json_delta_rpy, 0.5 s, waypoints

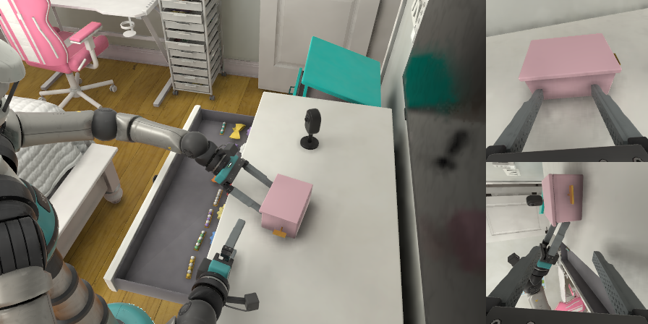R 403 -276 156, 75 59 -30, -32 -6 -94, 80. L 550 -197 121, 46 -74 -49, -85 -53 0, 74. Camera 156 -672 891, 39 57 -72, 82 -57 -1

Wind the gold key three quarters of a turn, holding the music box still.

{"right": {"position": {"x": 0.2, "y": -0.4, "z": -0.3}}, "left": {"position": {"x": 29.1, "y": -39.1, "z": 0.3}, "rotation": {"roll": -1.3, "pitch": -0.7, "yaw": -2.5}}}
